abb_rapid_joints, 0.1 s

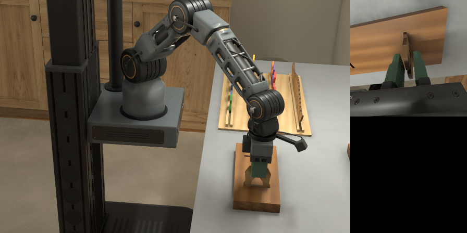R joints 47 40 83 0 57 -46, 419 -389 81, 0 0 -100, -3 -100 0, 20. Torso joints 397. Base. Camera 299 -1675 888, -7 89 -46, 100 9 2
MoveAbsJ [47.4,39.9,83.2,0.2,57.1,-45.8], vmax, fine, tool0;
g_MoveTo 19.7;
Set_torso [396.9];
Set_base [0.0,0.0,0.0];

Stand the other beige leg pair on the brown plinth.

MoveAbsJ [46.9,35.9,83.5,0.2,60.8,-44.3], vmax, fine, tool0;
